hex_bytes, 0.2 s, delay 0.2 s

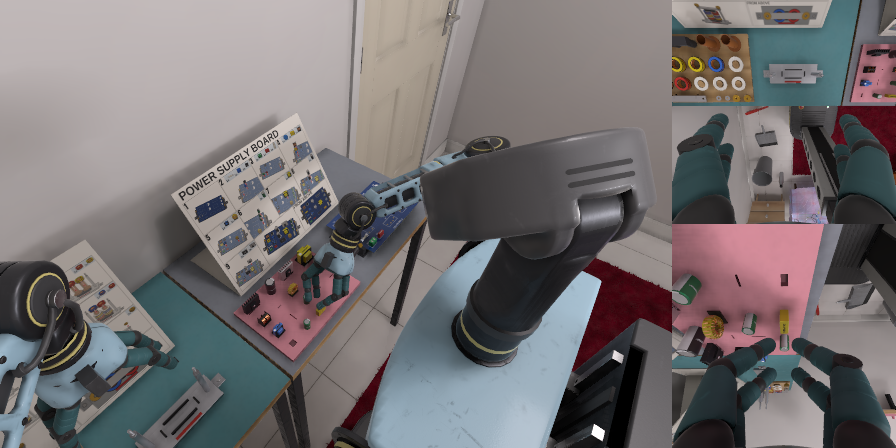R -25 738 455, -36 80 -48, 80 0 -60, 16, tips 19 -16 131, 19 16 131, -19 16 131, -19 -16 131. L -269 496 164, 0 100 0, 61 0 79, 112, tips 19 66 131, 19 -66 131, -19 -66 131, -19 66 131. Base. Camera 814, 1 73 68, 100 -2 0

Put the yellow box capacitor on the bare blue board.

819801826800800800DC2800800800800800800800800800800800800800800800800800800000800800800800800800800800800800800800800800800
